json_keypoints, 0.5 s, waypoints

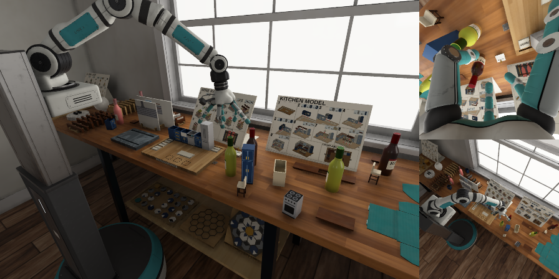R 476 -527 228, 2 -11 -99, 98 19 0, 69, tips 0 -43 147, 112 -36 129, 25 34 146, -25 35 147, -113 -36 129. Base. Camera -323 -1030 614, 71 54 -45, 58 -81 -6
{"arm": {"points": [473.0, -514.1, 347.3, 431.8, -535.3, 227.9, 519.6, -518.6, 228.1], "thumb": [0.0, -42.7, 146.8], "index": [112.5, -36.2, 129.2], "middle": [24.8, 34.2, 146.2], "ring": [-25.4, 34.7, 146.6], "little": [-112.9, -36.3, 129.2]}, "base": [0.0, 0.0, 0.000]}

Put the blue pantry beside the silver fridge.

{"arm": {"points": [409.1, -653.1, 349.5, 371.6, -682.0, 230.6, 455.8, -652.4, 230.3], "thumb": [0.0, -42.6, 146.8], "index": [112.1, -36.3, 129.6], "middle": [24.8, 34.4, 146.2], "ring": [-25.6, 34.7, 146.6], "little": [-112.2, -36.2, 129.3]}, "base": [0.0, -0.2, 0.000]}
